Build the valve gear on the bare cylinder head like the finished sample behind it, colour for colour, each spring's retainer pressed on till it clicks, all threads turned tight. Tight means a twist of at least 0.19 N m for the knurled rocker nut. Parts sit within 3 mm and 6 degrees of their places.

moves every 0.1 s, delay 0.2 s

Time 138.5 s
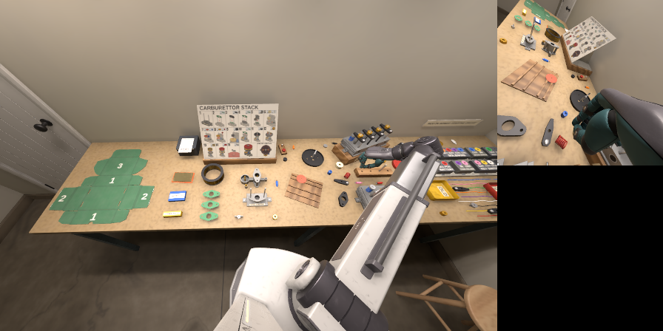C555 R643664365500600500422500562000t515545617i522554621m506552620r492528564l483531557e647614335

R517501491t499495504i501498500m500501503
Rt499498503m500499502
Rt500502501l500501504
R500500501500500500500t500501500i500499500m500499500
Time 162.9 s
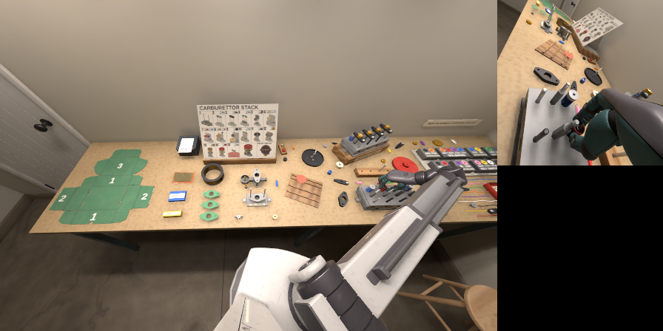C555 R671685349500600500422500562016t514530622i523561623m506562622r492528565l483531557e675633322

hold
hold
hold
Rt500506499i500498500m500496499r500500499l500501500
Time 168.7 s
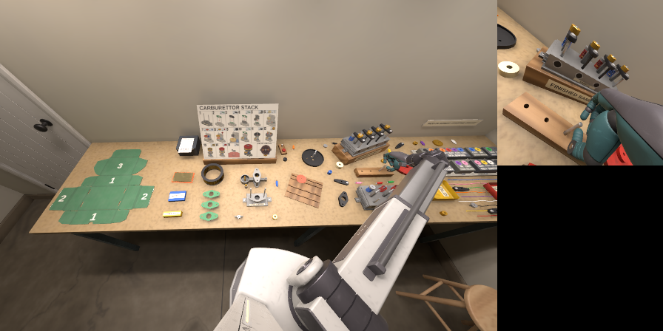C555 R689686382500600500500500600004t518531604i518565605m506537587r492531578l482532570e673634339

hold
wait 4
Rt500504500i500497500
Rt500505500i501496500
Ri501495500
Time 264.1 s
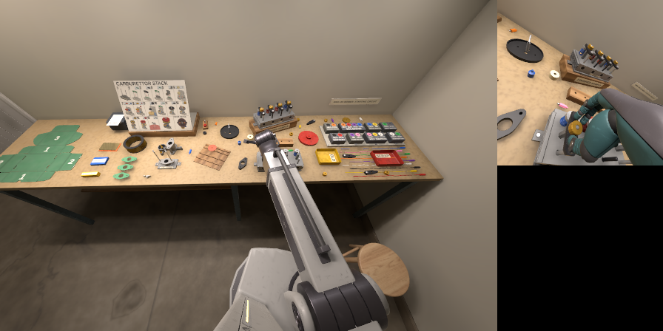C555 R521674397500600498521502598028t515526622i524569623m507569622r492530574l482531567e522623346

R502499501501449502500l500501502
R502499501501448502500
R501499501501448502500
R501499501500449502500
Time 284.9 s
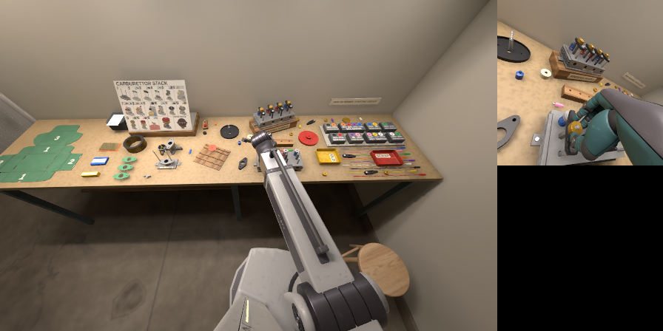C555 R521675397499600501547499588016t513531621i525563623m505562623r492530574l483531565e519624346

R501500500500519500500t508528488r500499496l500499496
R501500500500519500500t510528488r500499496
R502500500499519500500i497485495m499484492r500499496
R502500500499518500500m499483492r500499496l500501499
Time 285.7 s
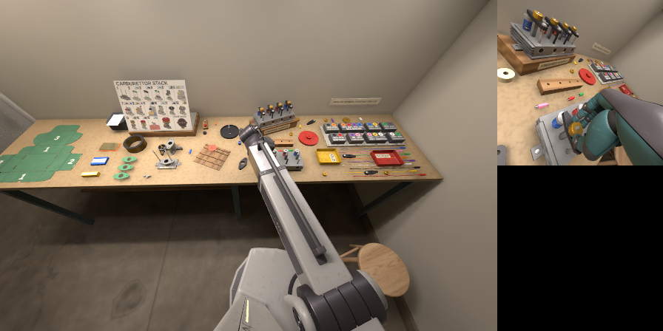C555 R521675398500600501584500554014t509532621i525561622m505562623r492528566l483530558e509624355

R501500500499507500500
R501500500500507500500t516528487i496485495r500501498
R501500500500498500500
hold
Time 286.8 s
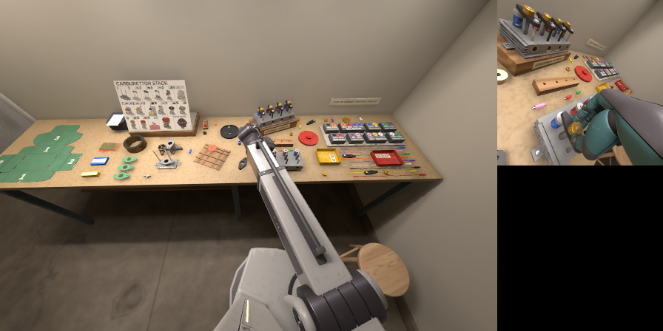C555 R521675398500600501588499548015t511532621i525561623m505562623r492529564l483531556e507624357

R502496500t501500500m500500499r500501500
R502493500t501499500i500501500m500501500r500501500
R501491501t501496499i500503499m500504499
R501494501t502493500i499508500m501507500r500500503l500500506
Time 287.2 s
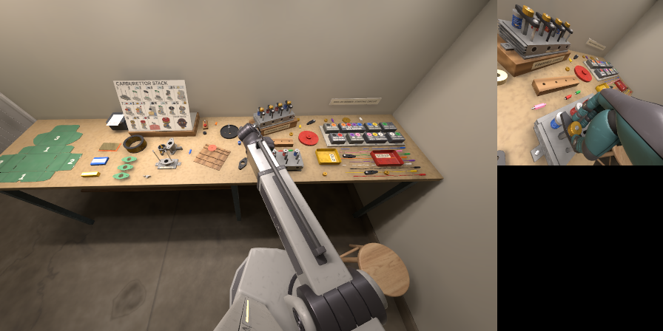C555 R521674397500600501588499547018t510530622i526563623m504563624r492529564l483531556e507623357

Rt503493500i499508500m501508500l500500509
Rt503496500m501505500r499501509l500499508
Rt502499500i499502500m501502500l500501505
R501500500r499501506l500502504
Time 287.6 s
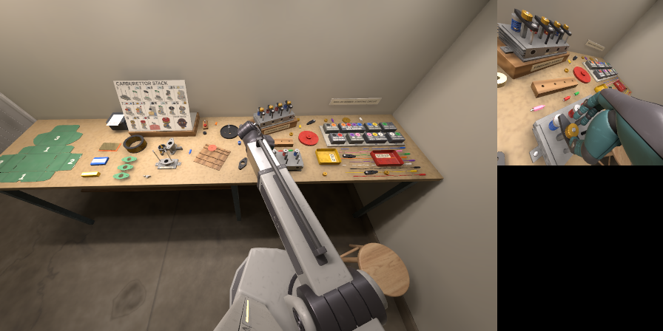C555 R521671398500600501588499547031t512524621i525570623m505570623r492529568l483531561e507621357

Rl500502504
Rt501500500r500501503l500501502
Rl500500502
hold
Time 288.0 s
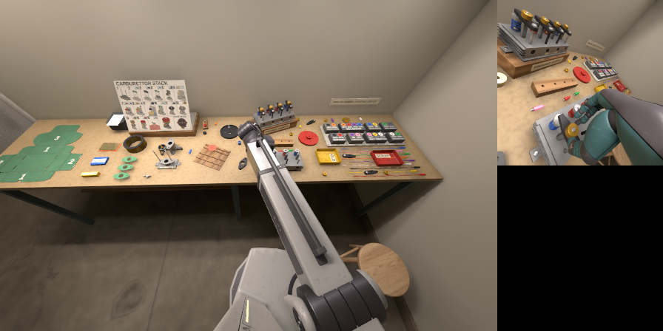C555 R521672397500600501588499547034t514523621i524572623m506572623r491530576l482532567e507621357

Rl500500503
R502498501t500497500i500503500m500504500l500500501
R503493501t500496500i500504500l500500501
R508489501500499500500
R520491502500496500500
R534495504500494501500
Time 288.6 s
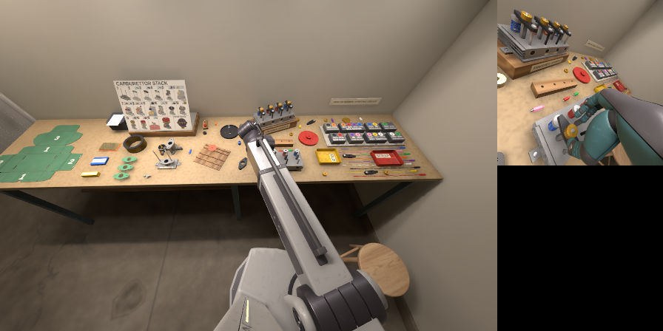C555 R522670398500600501588499547039t515521621i524574623m506575623r492531578l482532570e507620357

R545498505500492501500
R552499506500490500500
R554500506500490500500
R554500506500490500500
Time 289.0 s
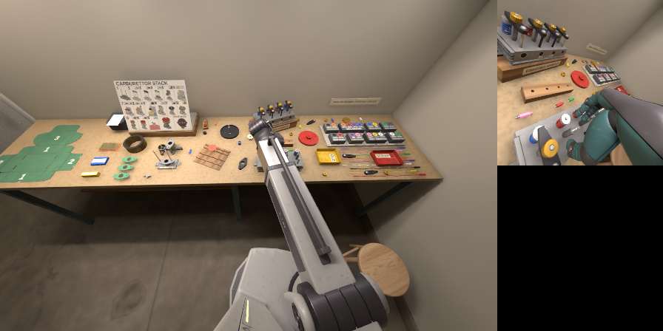C555 R535668399499600501584500555041t515519621i524576623m506576623r492531578l482532570e520618356

R553500506501490500500
R554500506501490500500
R554500506500490499500
R555500506500490499500
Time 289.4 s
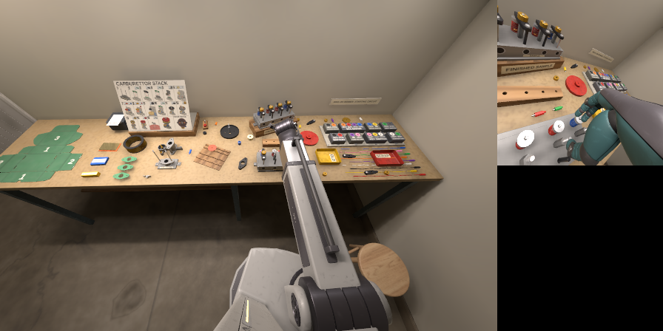C555 R558667401499600501574501567042t515519621i524576623m506576623r492531578l482532570e542618355

R554500506501490500500
R555500506501490500500
R554500506500490500500
R554500506500490500500
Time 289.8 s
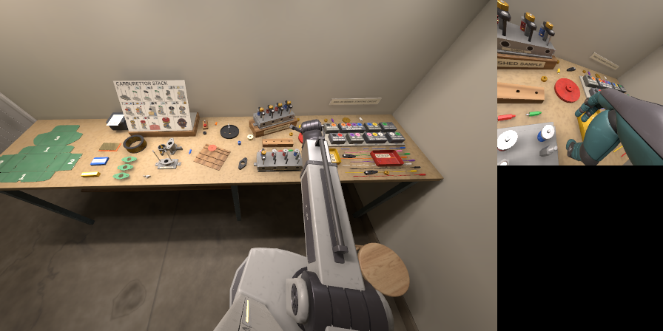C555 R579668403499600500564501577042t515519621i524576623m506576623r492531578l482532570e565618355

R554500506501491499500
R554500505501491499500
R553500505500490500500
R554501506500490500500
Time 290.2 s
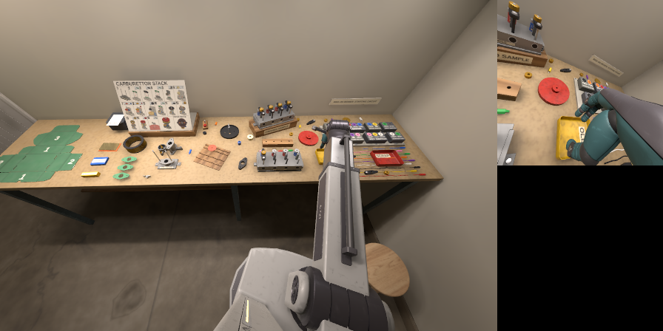C555 R603668406499600500551501586042t515519621i524576623m506576623r492531578l482532570e588618357

R554502506500490500500
R553505506500490499500
R552510506501490499500
R550516505501490500500
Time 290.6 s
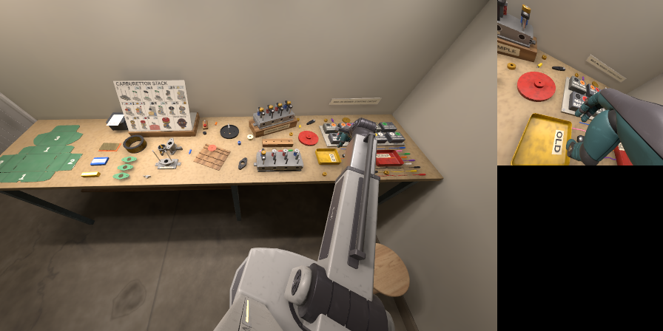C555 R630668409499600500536501593042t515519621i524576623m506576623r492531578l482532570e612618360

R546526504500490500500
R538535504500490499500
R526541503500490499500
R516544502500492500500
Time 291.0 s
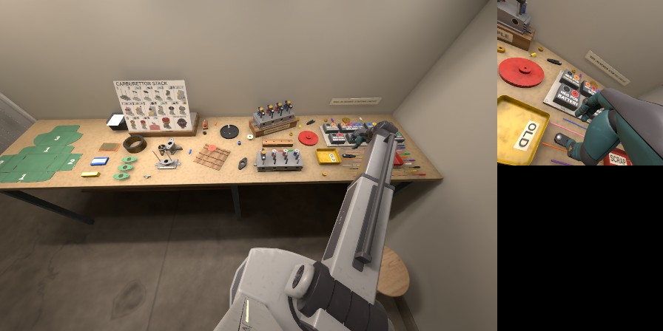C555 R651676411499600500521501598042t515519621i524576623m506576623r492531578l482532570e635625363

R507537501501495500500
R502525500
R500512500500499500500
hold
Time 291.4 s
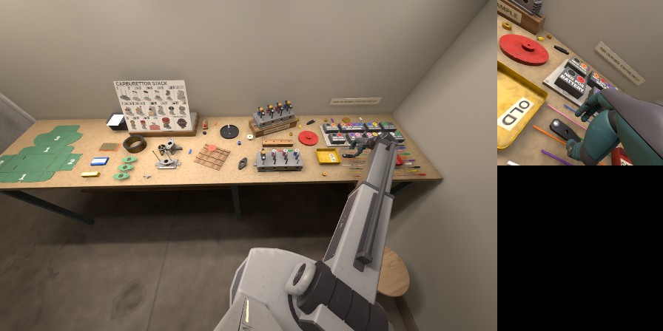C555 R659692412500600499509501600042t515519621i524576623m506576623r492531578l482532570e645640364

hold
hold
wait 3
R498502501t500502501i500499501m500497500
R495506502t500505501i500496501m500495500
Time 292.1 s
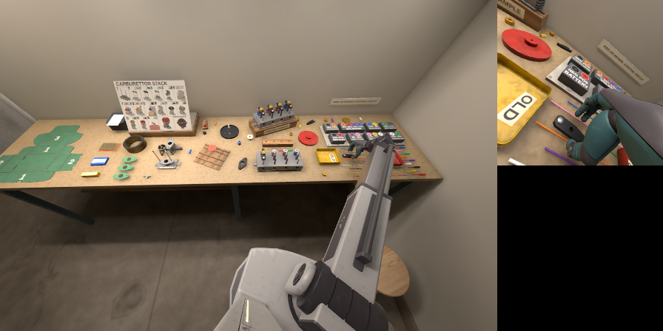C555 R659696412500600500508500600042t515519621i524576623m506576623r492531578l482532570e646643365

R495511502i500495500m500495500
R497513501t500505500i500493500m500495500
R500511500t500505500i500491500m500495500
R501507500t500505500i500492500m500495500
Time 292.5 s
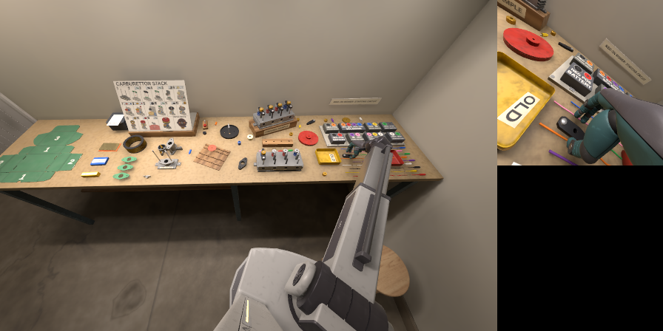C555 R658699412500600500508500600034t515523622i524572624m506571623r492531578l482532570e644645365

R500504500t500505500i500494499m500495500
Rt500506500i499498500m500495500
Rt500501500m500495500
Rt501505498i499498499m500498499
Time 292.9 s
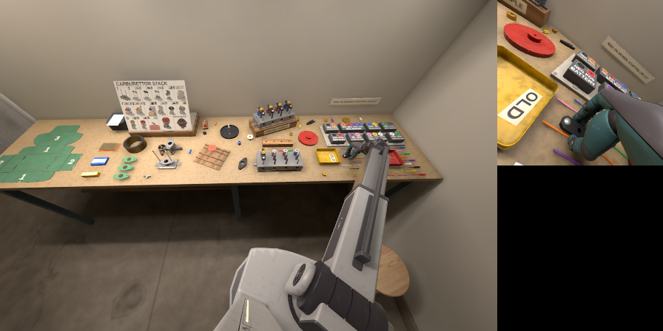C555 R658702412500600500508500600023t515527623i524564623m506565623r492531578l482532570e644648365

Rt502512496i499494499m500495498r500499497l501500498
Rt502519493i499492498m500493496r500499496l502499496
Ri499492498m500492497r500499496
Ri499491498r500499496l502499496
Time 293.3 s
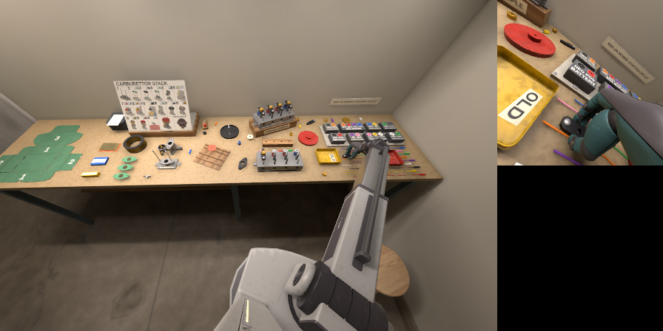C555 R657702412500600500508500600021t515528622i523563623m506564623r492531577l482532570e644648365

R501501501r500499496l501499496
R501495501r500499496l501499496
R500487500500499500500r500499496l501499496
R499475500500493500500t502517495r500499496l501500497
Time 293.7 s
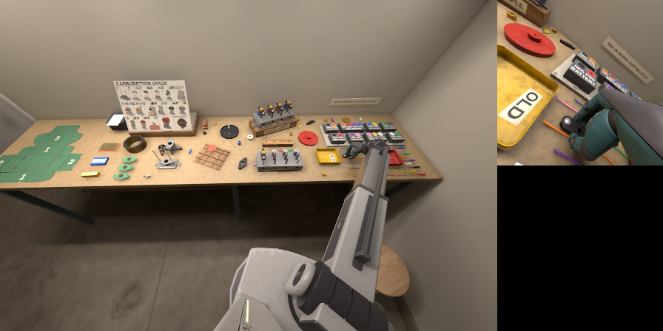C555 R658702412500600500508500600019t515529622i523563623m506563623r492530573l483531564e644648365

R496465499500487500500r500499496
R490457498500481500500r500499496l500501498
R482452497500477500500
R471456496500476500500m499491496r500500496l500501498
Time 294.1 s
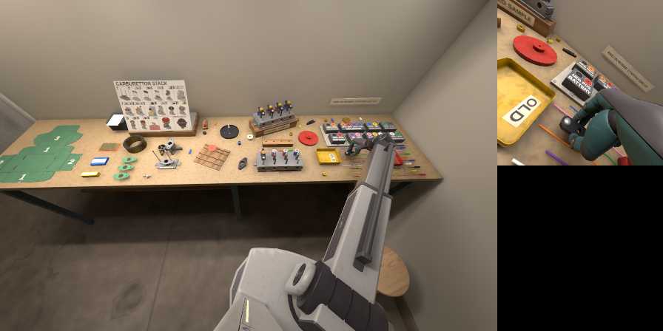C555 R657694412500600500501500600019t515529622i524563623m507564623r492529569l484530560e646639365

R462463494500476501500
R455473492500476501500
R450481491500475501500
R446490491500475501500m500492497r500501498
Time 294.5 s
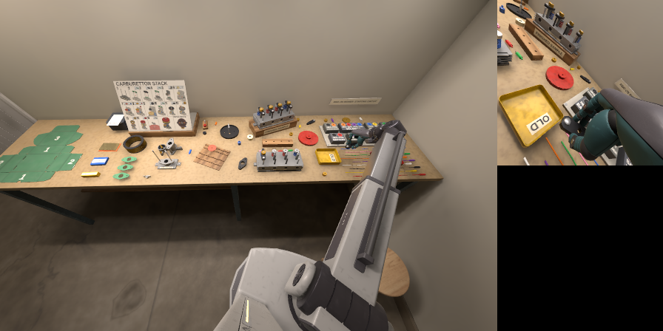C555 R644674410501600500463500593019t515529622i524563623m506563623r492528565l483531557e643623366

R447496491500476501500
R446498491500476501500
R445499490499475501500
R445500490499475500500
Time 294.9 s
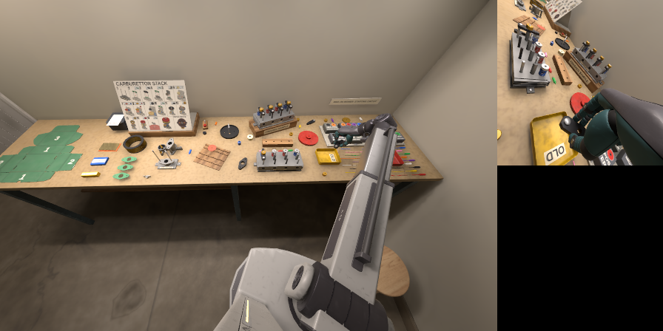C555 R622668406501600500432500573019t515529622i524563623m506563623r492529564l483531556e630618367

R445500491500475501500
R446500491500476501500
R446500490499476501500
R449500491499477501500
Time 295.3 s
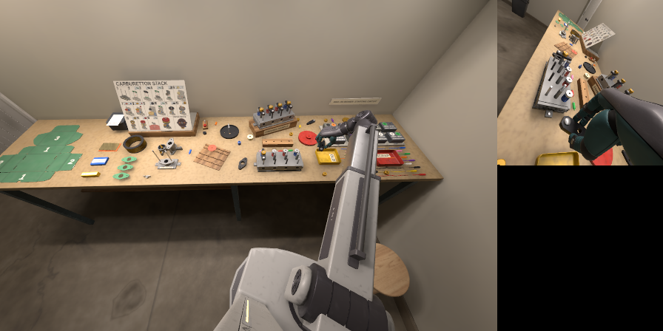C555 R598668402501600500409501543019t515529622i524563623m507564623r492529564l483531556e613618371

R454501492500479501500
R466505494500485501500
R481509496499492500500
R492506499499496500500
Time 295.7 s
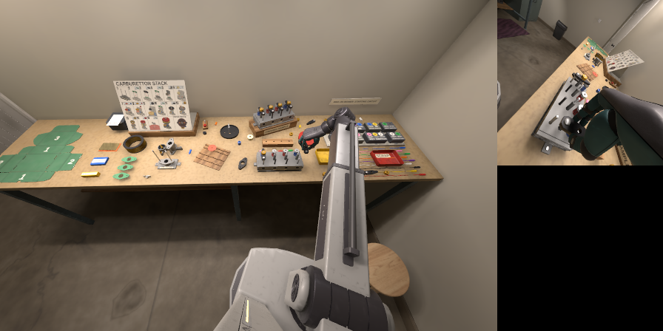C555 R578668398501600500401501513019t515529622i524563623m507564623r492529564l483531556e595618375

R499502500500499501500
R501500500
hold
hold
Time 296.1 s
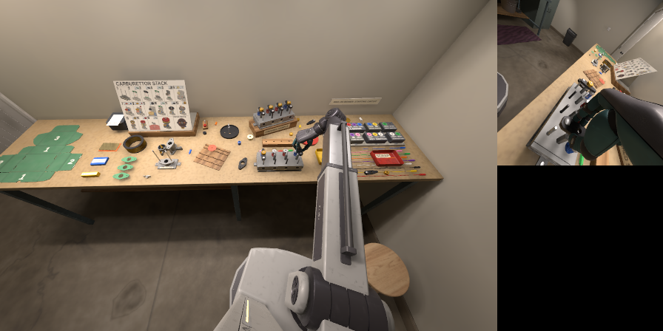C555 R570671397501600500400501501019t515529622i524563623m507564623r492529564l483531556e590620377

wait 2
R501500500500499500500
R502501499500497500500
R502502499500497500500
R501503500
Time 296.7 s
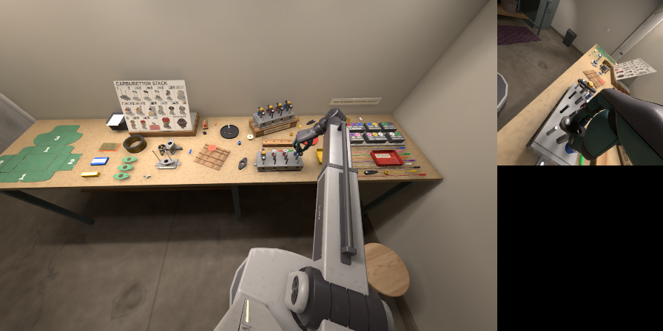C555 R570671397500600500400500500019t515529622i524563623m507564623r492529564l483531556e590620377

R501503500
R501502500
R501503500
R501504500
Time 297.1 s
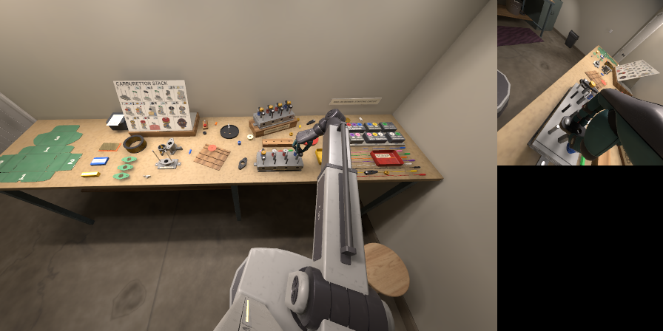C555 R570672397500600500400500498019t515529622i524563623m507564623r492529564l483531556e591622377

R501504500
R501504500
R501504500
R501504500
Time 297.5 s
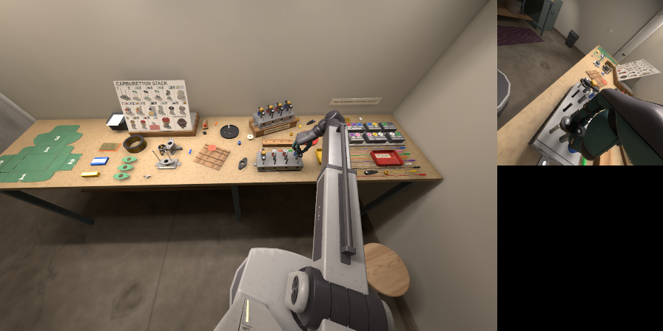C555 R570674397500600500400500498019t515529622i524563623m507564623r492529564l483531556e591623377

R500504500
R500504500
R501504500
R501504500
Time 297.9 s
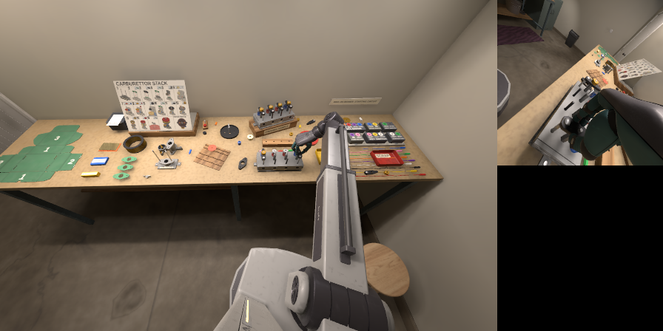C555 R570676397500600500400500498019t515529622i524563623m507564623r492529564l483531556e590625377

R501504500
R501504500
hold
hold
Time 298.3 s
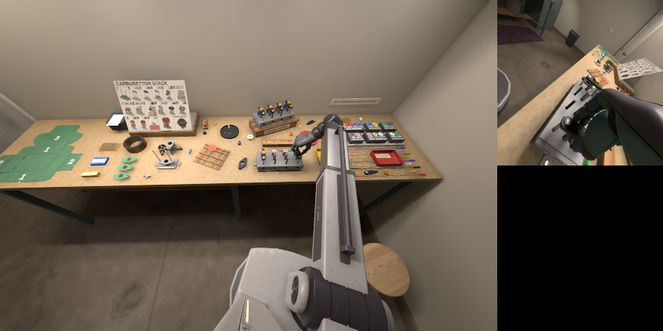C555 R570678397500600500400500498019t515529622i524563623m507564623r492529564l483531556e590627377

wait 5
Rt501516495i499492498
R501500500500499500500t500508498i500496499m500496499
Rt501500500i500501500m500501500r500500501
Rt500499500r500500501
Rr500500499
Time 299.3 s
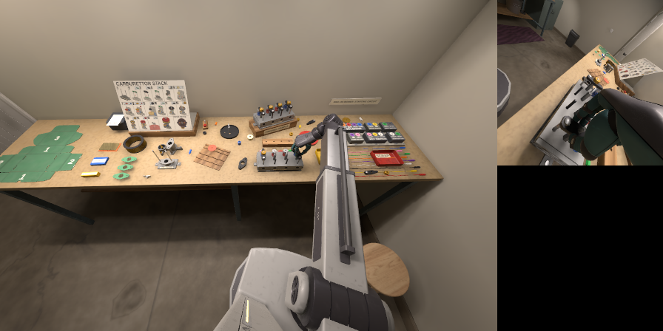C555 R570678397500600500400500498019t515529622i524563623m507564623r492529564l483531556e590627378

Rt500499500i500501500m500501500r500500499
R501498500500501500500t500499500i500502500m500502500
R501495500t500495500i500506500m500505500r500500501l500500501
R501491500i500507500m500505500r499501507l500500506
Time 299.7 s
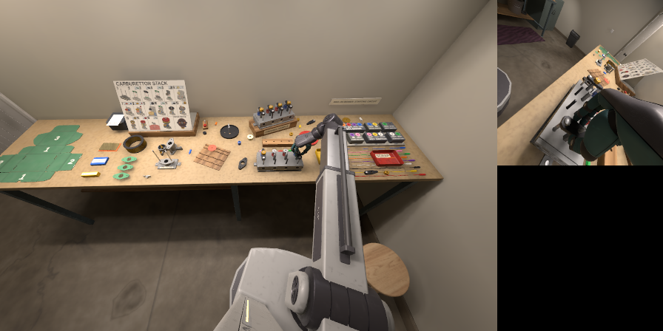C555 R570678397500600500400500497023t515527622i524565623m507565623r493529564l483531556e590627378

R501487500t500498500i500505500r499501506l500499507
R501485500i500502500l499500506
R501490501r500501503l500500506
Rr500501503l500500505
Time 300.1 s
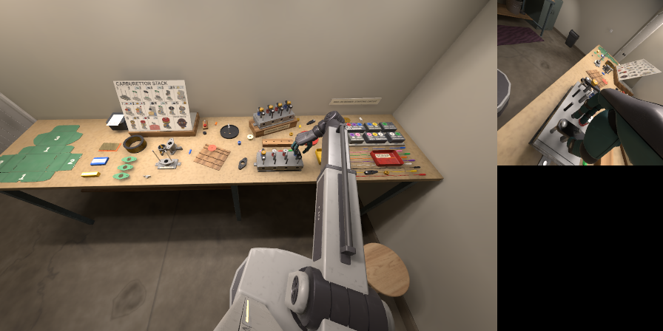C555 R570674397501600500400501498033t515523622i524572623m507571623r492530571l483531562e590624377

Rr500501503l500500505
Rr499501503l500501502
Rr499501503l500501502
Rl500501502
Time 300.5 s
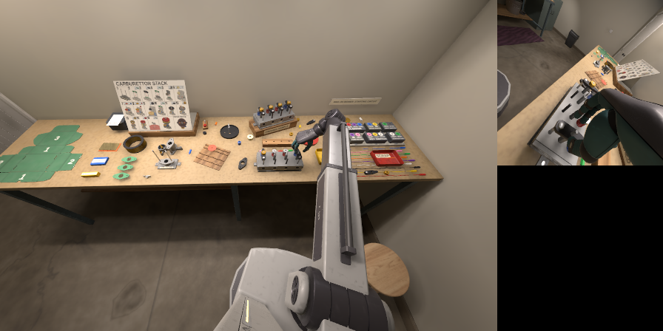C555 R570672397501600500400501498033t515523622i524572623m507571623r492531575l482531568e590622377

Rl500501502
Rl500501502
R501498500t500499500i500501500m500502500
R502493500t500496500i500504500m500505500
R505489499500501500500i500504500
R516489498500505500500
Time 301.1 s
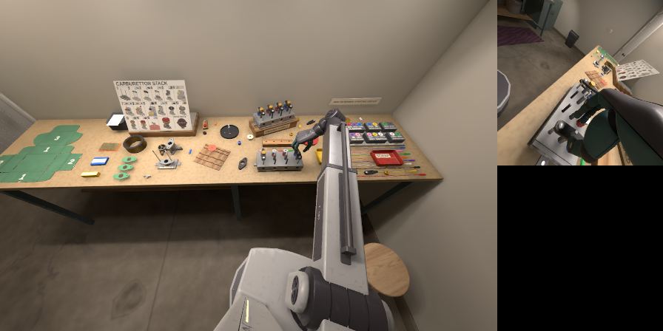C555 R570671397501600500400501498034t515523622i524572623m507572623r491532578l482532570e590621377

R528492496500510500500
R540496495500514501500
R549499494500516501500
R553500493500517500500
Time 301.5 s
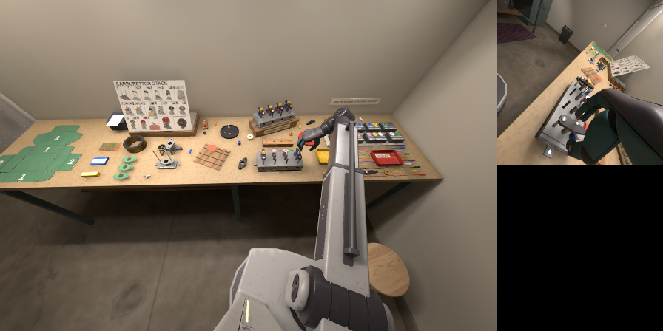C555 R579667395500600500400500509041t515520622i524576623m507576623r491532578l481532570e596618374

R553501493500518499500
R552501493500518499500
R553500493500518500500
R553500493500518500500
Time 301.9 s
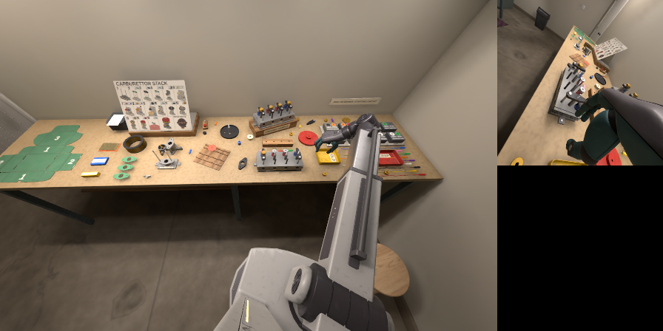C555 R602668392500600500406500535041t515520622i524576623m507576623r491532578l481532570e615618366

R552500493500518499500
R551500493499517499500
R552500493500517499500
R553500494500518499500
